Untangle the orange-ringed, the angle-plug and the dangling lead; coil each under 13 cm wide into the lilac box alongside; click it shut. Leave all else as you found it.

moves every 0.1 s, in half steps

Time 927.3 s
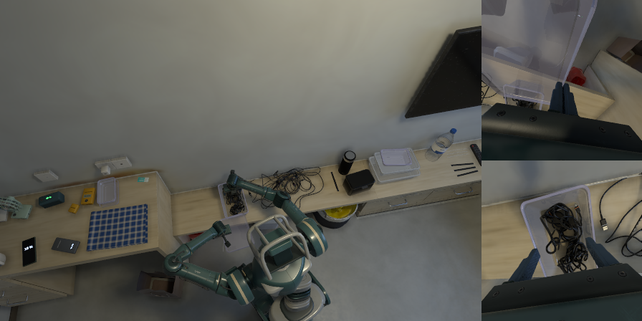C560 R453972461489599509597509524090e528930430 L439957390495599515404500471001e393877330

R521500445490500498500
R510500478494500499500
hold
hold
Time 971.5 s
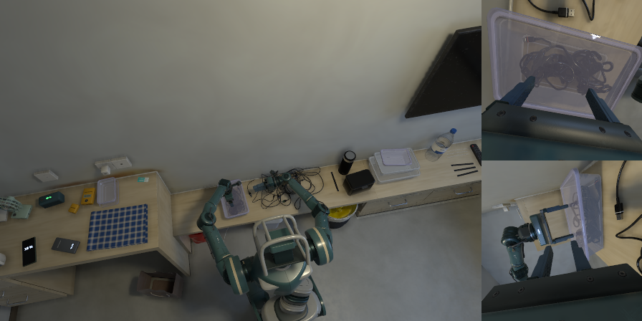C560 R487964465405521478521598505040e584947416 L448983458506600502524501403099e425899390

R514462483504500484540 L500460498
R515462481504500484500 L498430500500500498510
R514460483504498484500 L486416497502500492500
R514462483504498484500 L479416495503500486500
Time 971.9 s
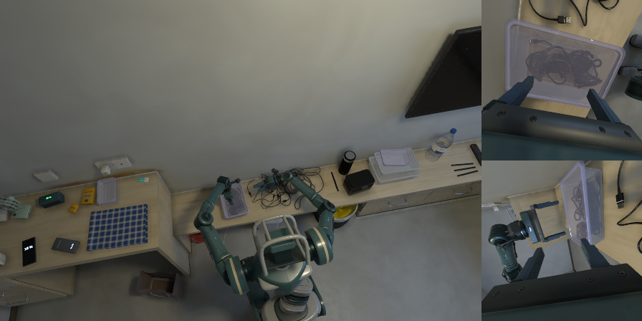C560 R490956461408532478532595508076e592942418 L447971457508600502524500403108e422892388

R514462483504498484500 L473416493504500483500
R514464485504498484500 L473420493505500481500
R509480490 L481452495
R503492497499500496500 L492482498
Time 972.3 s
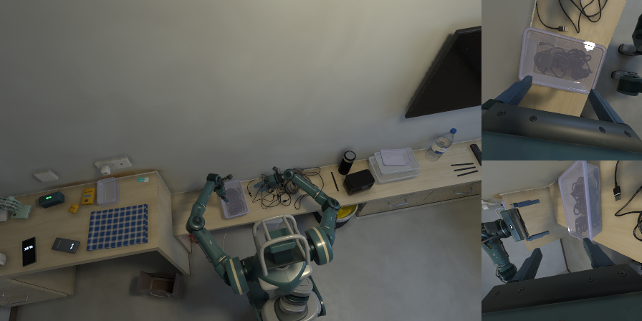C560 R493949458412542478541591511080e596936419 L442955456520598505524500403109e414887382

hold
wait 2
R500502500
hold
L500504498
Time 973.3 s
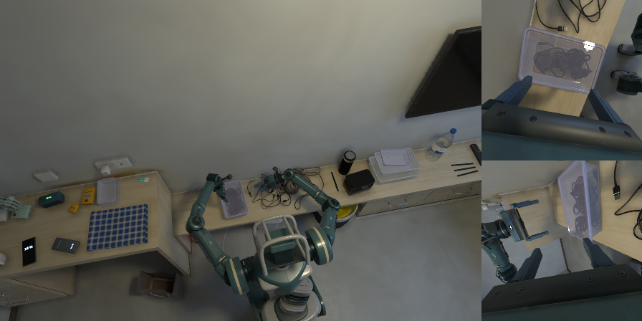C560 R493949458412542478541591510080e596936420 L442956456520598505524500403109e414887382

hold
hold
hold
hold
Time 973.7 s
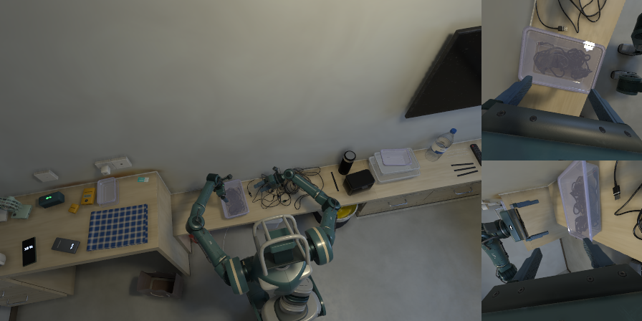C560 R493949458412542478541591510080e596936420 L442956456520598505524500403109e414887382

hold
hold
hold
hold
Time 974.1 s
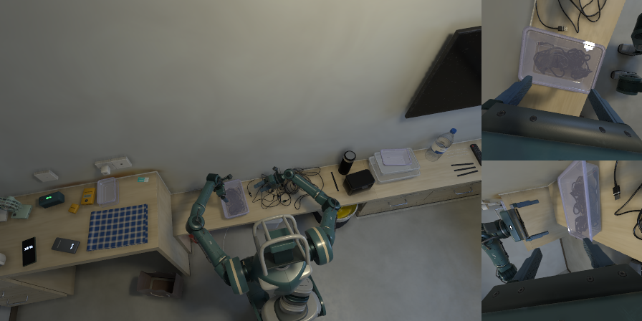C560 R493949458412542478541591510080e596936420 L442956456520598505524500403109e414887382

done
